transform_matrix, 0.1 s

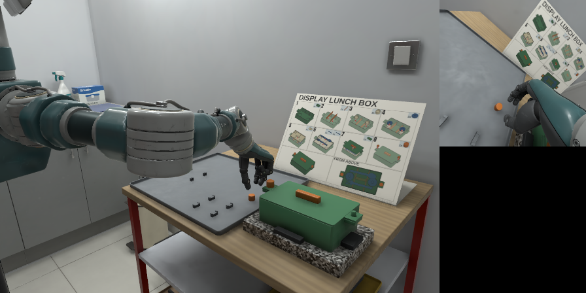R 495 -403 67, 0 0 -100, 99 -13 0, 28, tips 15 25 124, 24 68 125, 6 68 125, -10 40 66, -21 39 59. Base. Camera -190 -855 434, 73 61 -30, 63 -78 -4
matrix: 0.129 0.992 0.000 0.495 0.992 -0.129 -0.001 -0.403 -0.001 0.000 -1.000 0.067; gripper: 0.028; thumb: 0.015 0.025 0.124; index: 0.024 0.068 0.125; middle: 0.006 0.068 0.125; ring: -0.010 0.040 0.066; little: -0.021 0.039 0.059
base: 0.000 0.000 0.000

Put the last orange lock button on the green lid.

matrix: 0.129 0.992 0.001 0.496 0.992 -0.129 -0.001 -0.403 0.000 0.001 -1.000 0.064; index: 0.024 0.069 0.125; middle: 0.006 0.069 0.125; ring: -0.010 0.040 0.065
